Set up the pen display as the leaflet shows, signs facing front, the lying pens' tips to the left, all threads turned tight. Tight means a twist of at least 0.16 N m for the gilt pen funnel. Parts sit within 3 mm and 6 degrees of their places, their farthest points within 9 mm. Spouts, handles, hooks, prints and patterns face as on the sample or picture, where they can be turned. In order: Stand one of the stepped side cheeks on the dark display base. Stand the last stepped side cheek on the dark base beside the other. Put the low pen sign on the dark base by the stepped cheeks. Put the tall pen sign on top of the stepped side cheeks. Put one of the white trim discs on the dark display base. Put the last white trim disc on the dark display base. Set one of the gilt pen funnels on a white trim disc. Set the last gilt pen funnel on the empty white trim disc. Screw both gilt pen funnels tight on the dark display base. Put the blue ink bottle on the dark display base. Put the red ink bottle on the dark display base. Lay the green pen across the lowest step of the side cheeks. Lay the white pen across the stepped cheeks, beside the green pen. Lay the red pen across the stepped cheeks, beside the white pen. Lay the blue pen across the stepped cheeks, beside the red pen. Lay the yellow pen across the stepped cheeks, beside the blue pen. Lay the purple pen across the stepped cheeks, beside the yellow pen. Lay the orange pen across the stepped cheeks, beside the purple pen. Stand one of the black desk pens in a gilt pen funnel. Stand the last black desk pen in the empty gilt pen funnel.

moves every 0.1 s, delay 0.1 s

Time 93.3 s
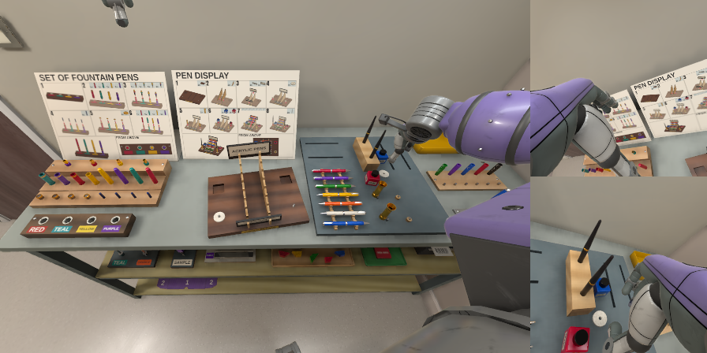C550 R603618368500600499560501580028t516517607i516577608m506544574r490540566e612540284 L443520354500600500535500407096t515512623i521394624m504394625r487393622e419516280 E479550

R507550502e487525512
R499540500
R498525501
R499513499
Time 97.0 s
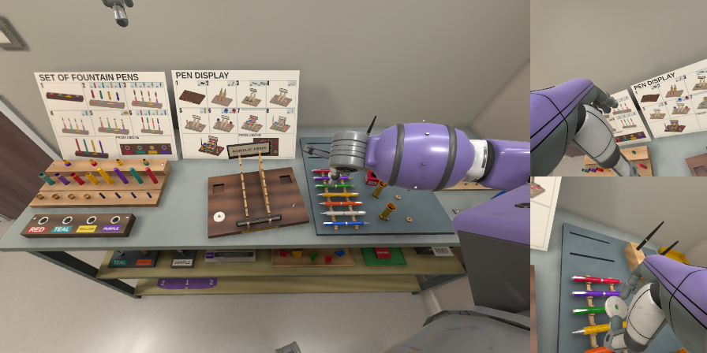C550 R546622346500600500554500584016t517524607i517567608m506545565r490542558e599556295 L443520354500600500535500407096t515512623i521394624m504394625r487393622e419516280 E479550

R446531478r500499502
R452530480500498500500
R464523485e472523506
R476516490
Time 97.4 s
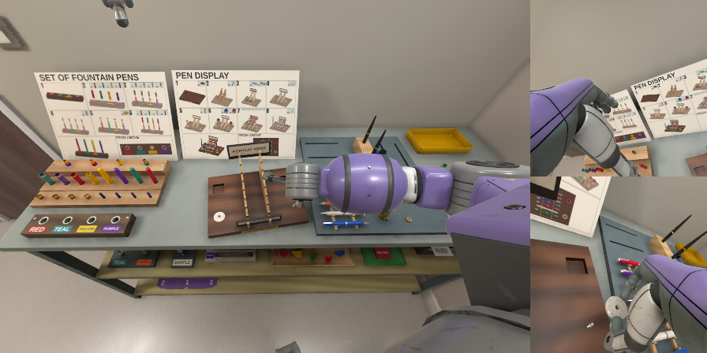C550 R526634338501600500552500585017t516524606i517567607m506544567r490541560e584570299 L443521354500600500536500407096t515512623i521394624m504394625r487393622e419516280 E479550

R490507496
R497502499
hold
hold
R501504499502500500500
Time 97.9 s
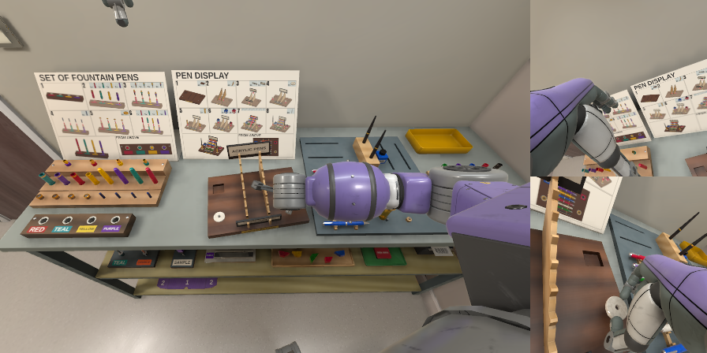C550 R523636337500600500552500585017t516524606i517567607m506544567r490541560e582572299 L443520354500600500535500407096t515512623i521394624m504394625r487393622e419516280 E479550

R502507498504500500500
R501508498504500500500
R500506500
R500506500
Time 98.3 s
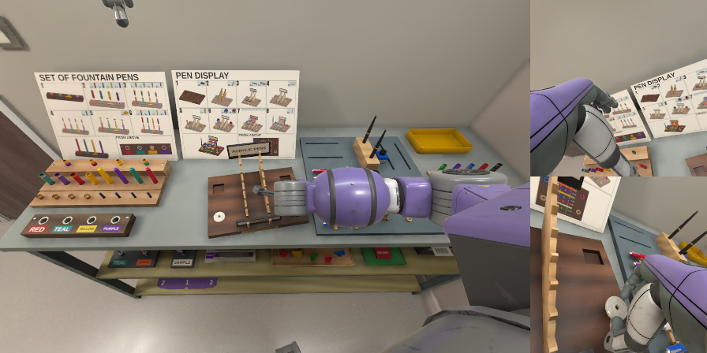C550 R524639337501600505552496585017t516524606i517567607m506544567r490541560e582573298 L443520354500600500535500407096t515512623i521394624m504394625r487393622e419516280 E479550

R500506500
R500507500
R500507500
R500507499
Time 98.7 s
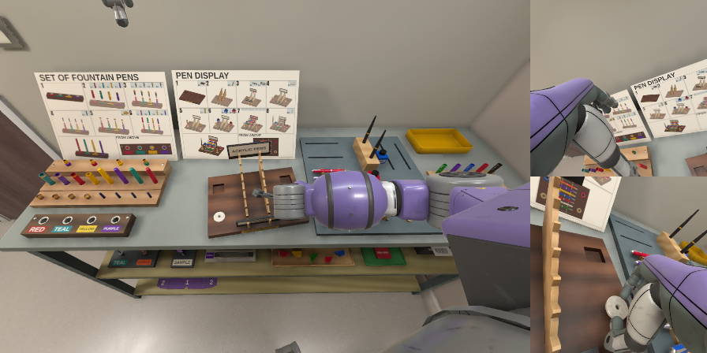C550 R524641337501600505552495585016t516524606i517567606m506544567r490541560e581574298 L443520354500600500535500407096t515512623i521394624m504394625r487393622e419516280 E479550

R500506499m500500501r500500501
Rt500502501i500497501
Rm500500499r500500499
Rt501502500i501496500r500501498
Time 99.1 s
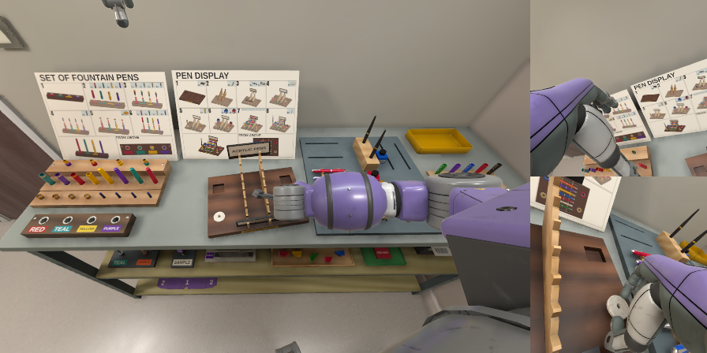C550 R524641337500600505552495585016t516525606i517568606m506544567r490541560e581574298 L443521354500600500535500407096t515512623i521394624m504394625r487393622e419516280 E479550

R500503500m500500498
R500500500
R500497500i500495500m500500499r500500499
R500495500
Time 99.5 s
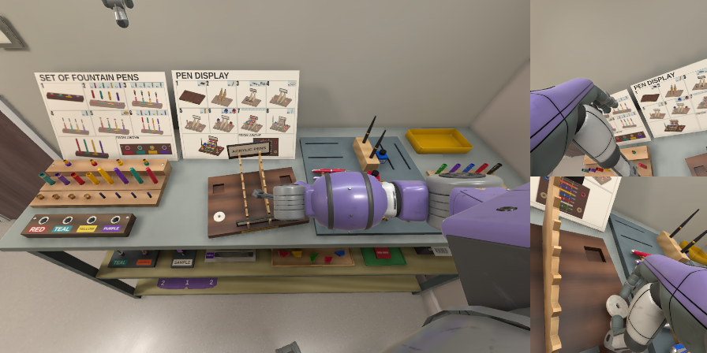C550 R524640337501600505552496585016t517525606i518568607m506544566r490542558e581574298 L443521354500600500536500407096t515512623i521394624m504394625r487393622e419516280 E479550

R500494501
R500494501
R500496500t499500500
Ri500497498m500500501r500500501
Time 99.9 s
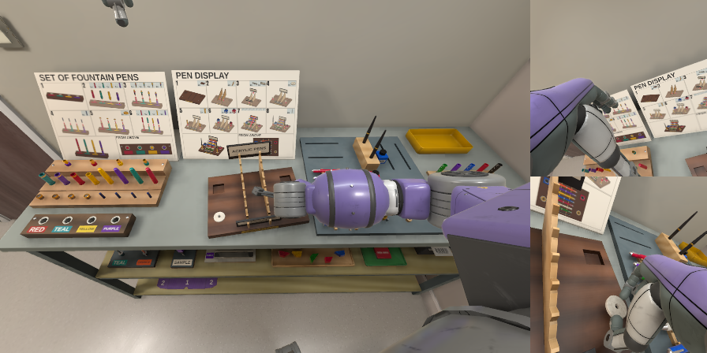C550 R524638337501600505552496585015t517525606i517567608m506544565r490542558e582573298 L443520354500600500535500407096t515512623i521394624m504394625r487393622e419516280 E479550

Rm500500502r500499502
Ri501497499
R500501500500500499500
R501503500502500497500
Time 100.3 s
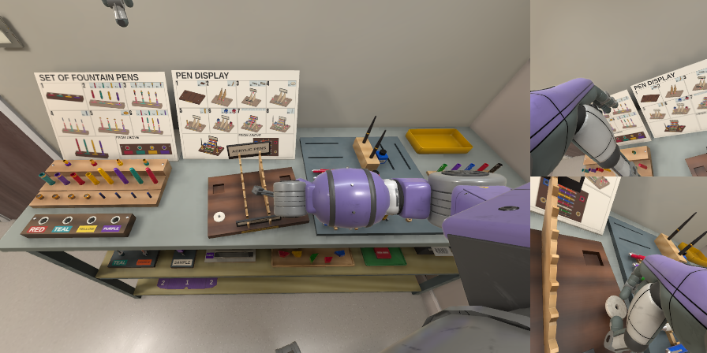C550 R524638337501600505552496585016t517524607i517567608m506544567r490541559e582573298 L443520354500600500535500407096t515512623i521394624m504394625r487393622e419516280 E479550

R501504499504500495500
R501505499503500496500
R500506499
R500509499
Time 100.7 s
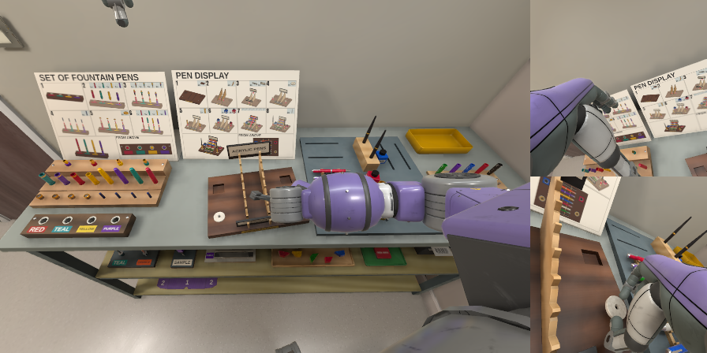C550 R524639337506599508552490585016t517524607i518567608m506544567r490541559e580575298 L443520354500600500535500407096t515512623i521394624m504394625r487393622e419516280 E479550

R500509500
hold
R500506499
Rt501501500
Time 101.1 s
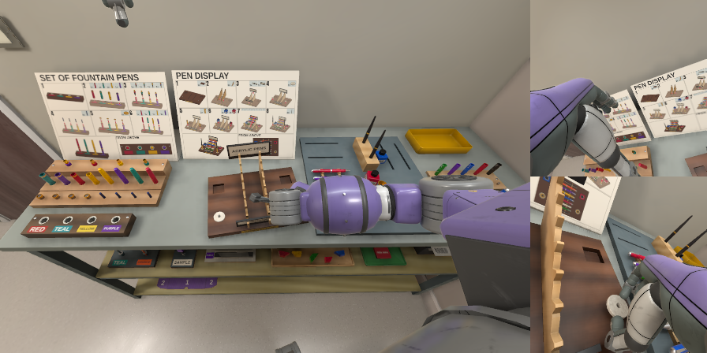C550 R524641337506599509552489585016t516525606i518567607m506544567r490541559e579576298 L443521354500600500535500407096t515512623i521394624m504394625r487393622e419516280 E479550

hold
Rt501501500i500496499m500500499r500501499
R500503500m500500498
R500500500r500501498
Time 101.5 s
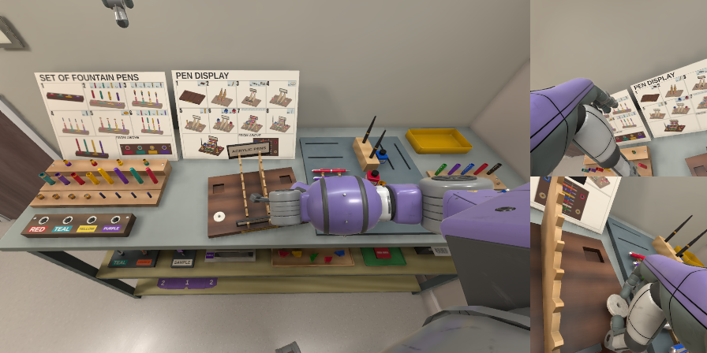C550 R524641337506599509552489585015t517525605i517568606m506544567r490542559e579576298 L443521354500600500535500407096t515512623i521394624m504394625r487393622e419516280 E479550

R500498500
R500496501e501496504
R500494501
R500494500t499500500
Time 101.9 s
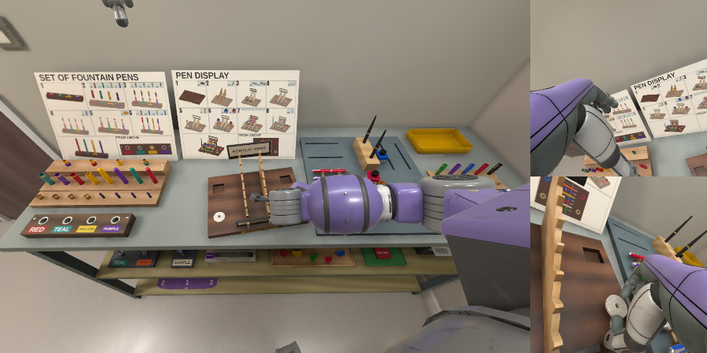C550 R524639337506599508551490585016t517525606i517567607m506544565r490542557e580575298 L444520354500600500536500407096t515512623i521394624m504394625r487393622e419516280 E479550

R500495500m500500501r500499501
Rm500500502r500499502
Ri500497499
Rr500500502
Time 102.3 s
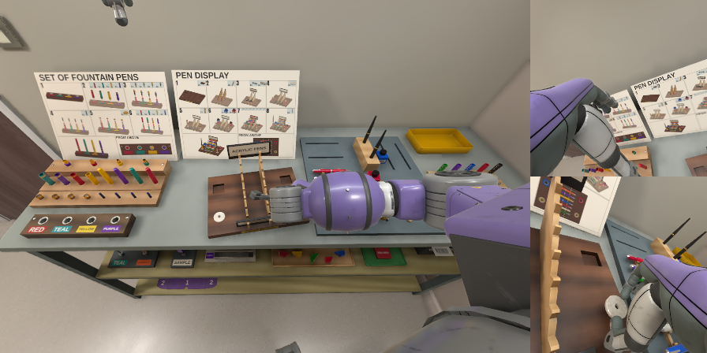C550 R524638337506599508552490585016t516524606i517567607m506544567r490541559e580574298 L444520354500600500535500407096t515512623i521394624m504394625r487393622e419516279 E479550

R500501500
R501503500
R501506500501500501500
R501507500
R501507500
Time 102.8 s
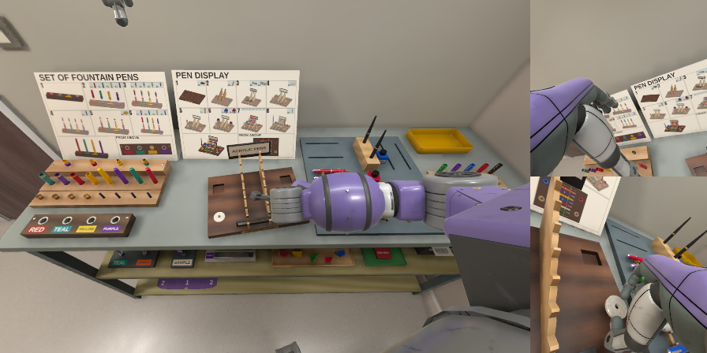C550 R525640337505599509552489585016t516524606i517567607m506544567r490542560e580575298 L444520354500600500535500407096t515512623i521394624m504394625r487393622e419516279 E479550

R500508500
R500508500
R500506500
hold
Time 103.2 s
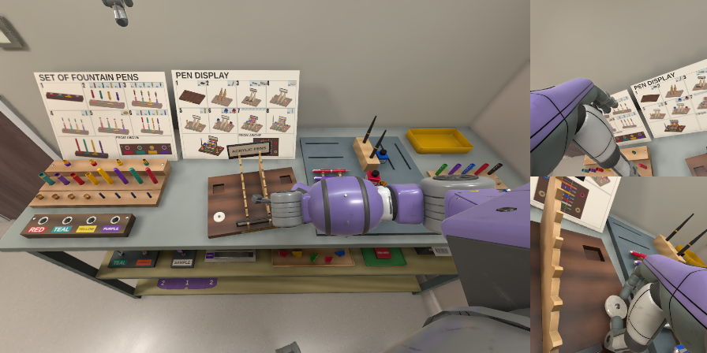C550 R525642337505599509552489585016t516524606i517567607m506544567r490542560e580576297 L444520354500600500535500407096t515512623i521394624m504394625r487393622e419516279 E479550

hold
hold
Ri500498499
Ri500499500
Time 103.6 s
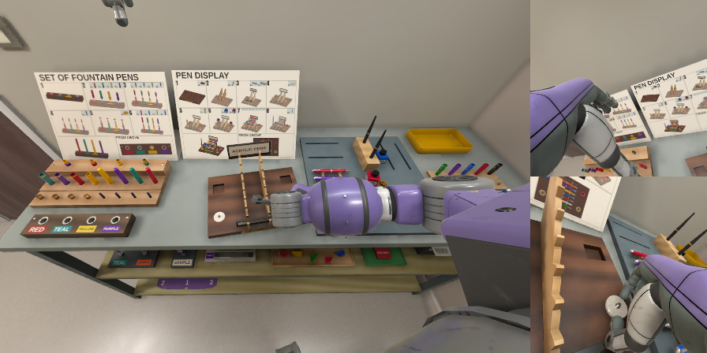C550 R525643337505599509552490585016t516525606i517567607m506544567r490542560e580576297 L444520354500600500535500407096t515512623i521394624m504394625r487393622e419516280 E479550

Rt500499500i500501500
Rt500498500i500502500
Rt500497500i500503499
Rt499496501i499503500
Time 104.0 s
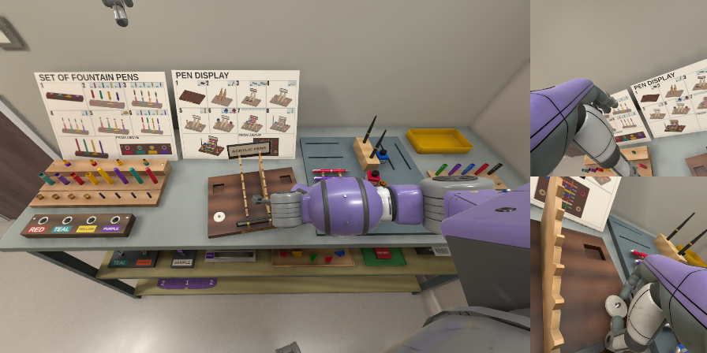C550 R525643337505599509552490585017t516524605i517569607m506544567r490542560e580576297 L444520354500600500535500407096t515512623i521394624m504394625r487393622e419516280 E479550

Rt499493501i499506500m500500503r500499502
Rt499492501m500500505r500499504
R500501499t500493501m500500505r500499504
Rt501494501m500500504r500500503
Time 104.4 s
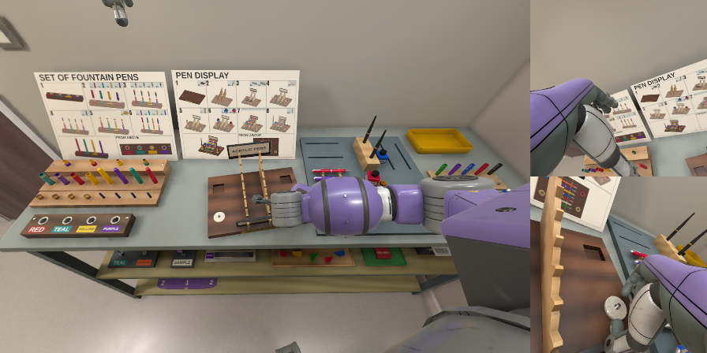C550 R525642337505599509552490585025t515519606i516575607m506544572r490540564e580576297 L444520354500600500535500407096t515512623i521394624m504394625r487393622e419516280 E479550

R500498499t501495501r500500502
R500491500500499499500t501495501
R504483510500497500500t501498500
R510477526500494500500t500503499
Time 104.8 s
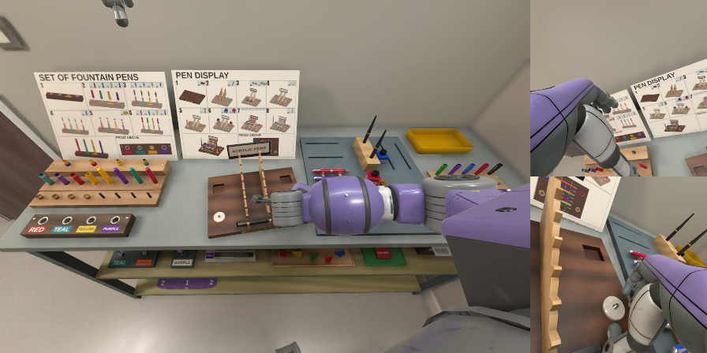C550 R525640337505599509551490586030t516514607i516575607m506544574r490540566e581574298 L444520354500600500536500407096t515512623i521394624m504394625r487393622e419516279 E479550

R518478540499490500500t500504499
R524480550499486500500t500504499e524467505
R521486540499487501500
R512492521
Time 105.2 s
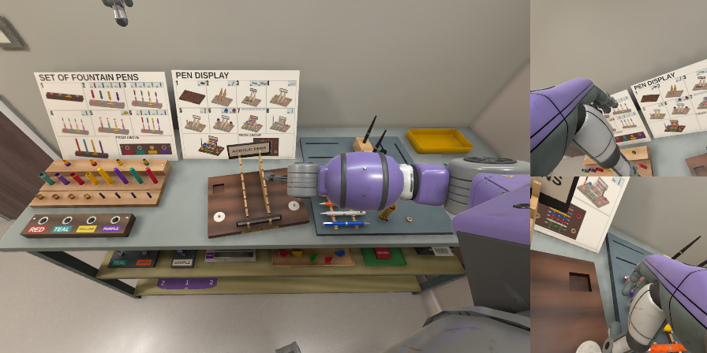C550 R533631355504600508537491593026t516518606i516575607m506544574r490540566e590562300 L444520354500600500535500406096t515512623i521394624m504394625r487393622e419516279 E479550

hold
hold
hold
Rt500500501i500501502m500500501
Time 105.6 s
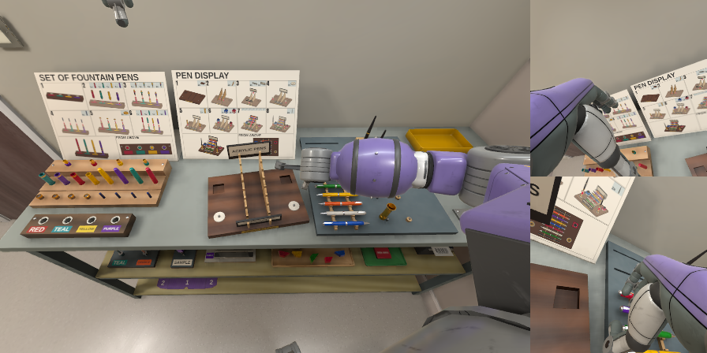C550 R534630357503600508534491594026t516519606i516575607m506544574r490540566e591562300 L443520354500600500535500407096t515512623i521394624m504394625r487393622e419516280 E479550

Rt502495509i500507511m499501512
Rt503486515i501519516m499509532
Rt501476515i505525513m499537546
Rt498475508i507520506m501559537
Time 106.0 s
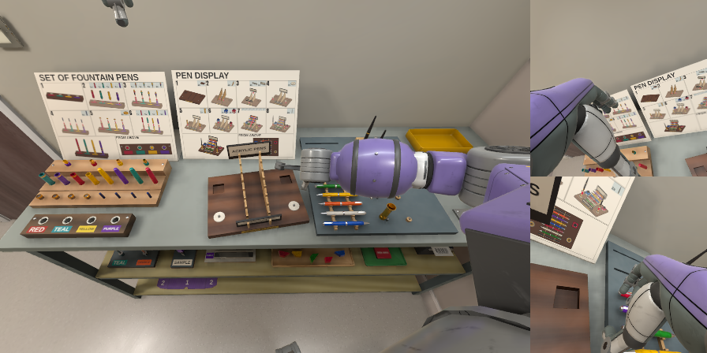C550 R534630357503600508534491594055t519505621i518595624m505554608r490540566e591562300 L443520354500600500535500407096t515512623i521394624m504394625r487393622e419516280 E479550

Rt499483502i504507502m501545518
Rt498493499i503503500m501527502
Rt498498499m500511499
hold
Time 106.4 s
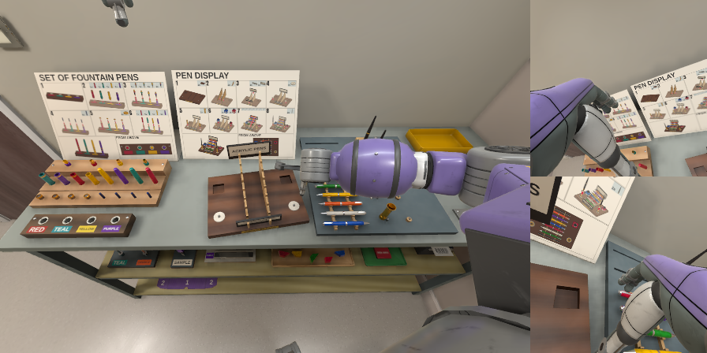C550 R534630357503600508534491594096t516489623i523605625m506603625r490540566e590562300 L443520354500600500535500407096t515512623i521394624m504394625r487393622e419516280 E479550

Rt499499500m500503500
hold
Ri500501500
hold
Re500505497
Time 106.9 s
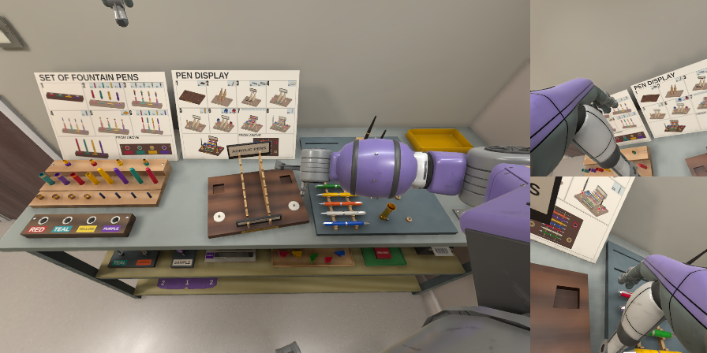C550 R534630357502600508534491594096t515488623i523605625m506606625r490540566e590562300 L443520354500600500535500407096t515512623i521394624m504394625r487393622e419516280 E479550

Re500514491
Re499521486
Re498524484
Re496526482
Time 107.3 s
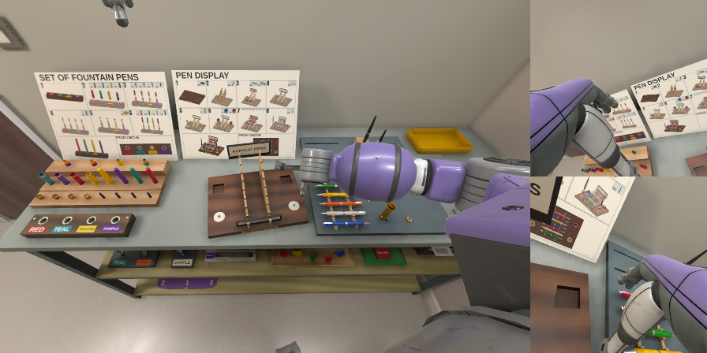C550 R534630357502600508534492594096t515488623i523605625m506606625r490540566e590569295 L443520354500600500535500407096t515512623i521394624m504394625r487393622e419516280 E479550

Re494526481
R500500501e491527480
Re489527479
Re486528478
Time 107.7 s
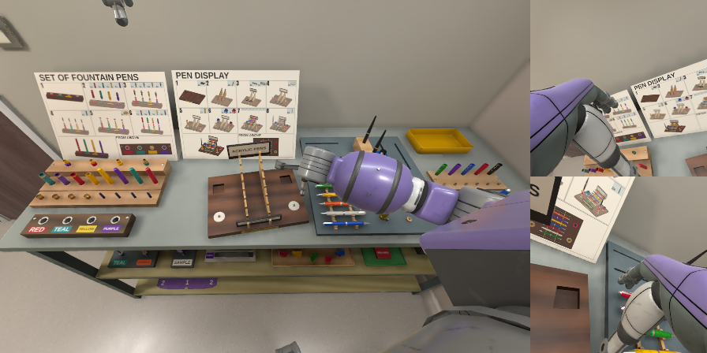C550 R534631357502600508533492594096t515488623i523605625m506606625r490540566e587580286 L443520354500600500535500407096t515512623i521394624m504394625r487393622e419516280 E479550

Re483528477
R501500500e479529476
Re476527477
Re472526477
